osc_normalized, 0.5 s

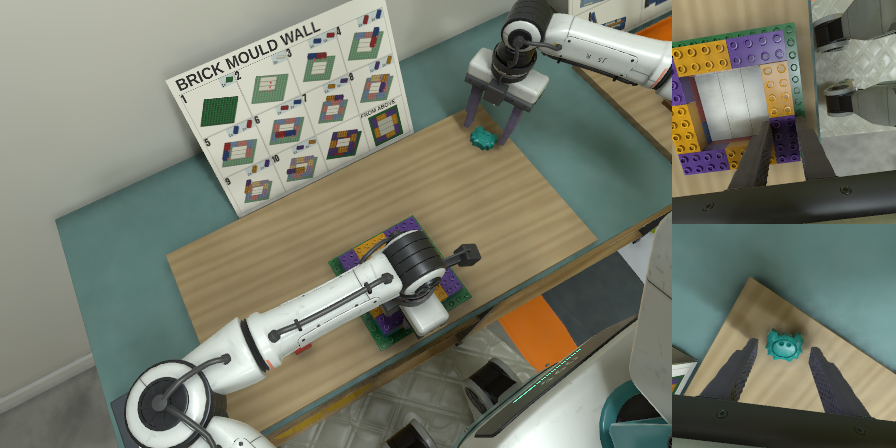R 533 -336 60, 0 0 -100, -95 -32 0, 67. L 330 34 66, 1 -4 -100, -100 8 -1, 30. Base. Camera 206 196 834, 39 -19 -90, -56 -83 -6

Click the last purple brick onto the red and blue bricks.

[0.003, -0.026, -0.163, 0.001, -0.006, -0.022, -0.05, 0.000, 0.000, 0.093, 0.002, 0.006, -0.002, 1.00, 0.000, 0.000, 0.000]
